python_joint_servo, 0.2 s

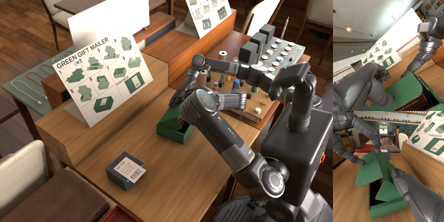R joints 87 31 -70 59 125 -82 -33, 563 -114 861, -48 28 -83, 39 92 9, 30, tips 55 104 75, 27 144 97, 5 153 102, -17 145 98, -40 123 85. L joints 130 -1 -110 113 48 -101 125, 509 -49 966, 59 11 -80, -79 -14 -60, 42, tips 15 -18 124, 21 -76 126, 4 -75 125, -12 -76 122, -27 -78 109. Torso joints 173. Base. Camera 25 801 1858, 43 -57 -70, -80 -61 0
right.servo_j([1.524, 0.546, -1.221, 1.034, 2.173, -1.438, -0.573])
right.gripper.move(0.030)
right.move_thumb(0.055, 0.104, 0.075)
right.move_index(0.027, 0.144, 0.097)
right.move_middle(0.005, 0.153, 0.102)
right.move_ring(-0.017, 0.145, 0.098)
right.move_little(-0.040, 0.123, 0.085)
left.servo_j([2.275, -0.018, -1.927, 1.976, 0.844, -1.768, 2.178])
left.gripper.move(0.042)
left.move_thumb(0.015, -0.018, 0.124)
left.move_index(0.021, -0.076, 0.126)
left.move_middle(0.004, -0.075, 0.125)
left.move_ring(-0.012, -0.076, 0.122)
left.move_little(-0.027, -0.078, 0.109)
torso.move(0.173)
base.move(0.000, 0.000, 0.000)

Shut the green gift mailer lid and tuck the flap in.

right.move_thumb(0.054, 0.104, 0.076)
right.move_index(0.028, 0.144, 0.096)
right.move_middle(0.004, 0.154, 0.101)
right.move_little(-0.040, 0.123, 0.086)
left.servo_j([2.273, -0.015, -1.928, 1.977, 0.837, -1.764, 2.180])
left.move_thumb(0.015, -0.018, 0.125)
left.move_little(-0.028, -0.078, 0.109)
